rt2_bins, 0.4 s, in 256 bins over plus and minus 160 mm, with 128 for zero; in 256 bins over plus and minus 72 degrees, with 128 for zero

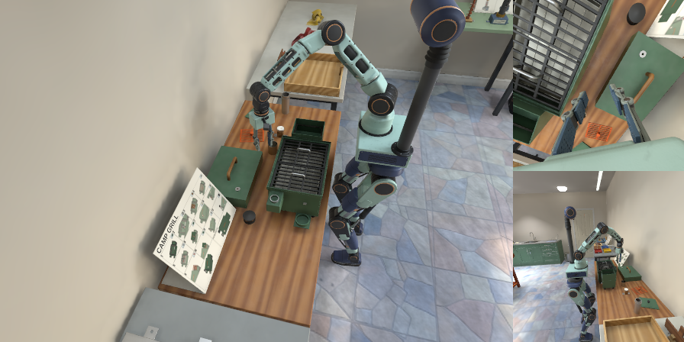R 514 173 244, -2 -1 -100, 74 68 -2, 52. Base. Camera 216 1275 1304, 20 -65 -74, -97 -25 -5

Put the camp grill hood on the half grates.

0 193 145 110 128 127 94 160 128 128 128
